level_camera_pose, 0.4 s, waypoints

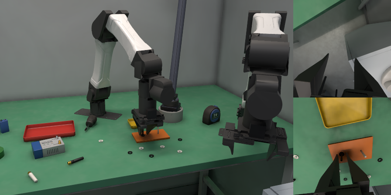R -8 418 879, 0 100 0, 95 0 30, 24. L 247 331 584, -1 100 2, 94 2 -33, 75. Camera 443, 0 32 95, 100 -1 0
R498605470500600500595500530024 L562583396499600502594502467075

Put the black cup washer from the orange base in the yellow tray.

hold
